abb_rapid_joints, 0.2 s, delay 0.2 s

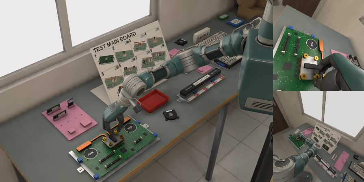R joints 50 17 -67 90 35 -70 31, 544 90 850, -8 -5 -100, 83 55 -9, 6, tips 14 36 124, 24 58 125, 6 56 124, -10 40 59, -21 40 53. Torso joints 732. Base. Camera 189 948 1802, 23 -75 -63, -96 -29 0
MoveAbsJ [49.8,16.6,-66.7,90.1,35.4,-69.9,31.0], vmax, fine, tool0;
g_MoveTo 6.1;
Set_thumb [14.0,36.0,124.2];
Set_index [23.6,57.8,124.6];
Set_middle [5.8,56.5,124.1];
Set_ring [-9.6,40.3,59.0];
Set_little [-21.2,39.9,53.4];
Set_torso [731.7];
Set_base [0.0,0.0,0.0];

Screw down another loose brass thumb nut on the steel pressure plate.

MoveAbsJ [45.5,5.3,-63.8,86.0,11.1,-95.5,76.1], vmax, fine, tool0;
g_MoveTo 0.0;
Set_thumb [16.1,50.9,119.3];
Set_index [22.6,51.9,122.7];
Set_middle [5.9,54.0,123.3];
Set_ring [-10.1,41.6,56.5];
Set_little [-21.2,41.1,51.8];
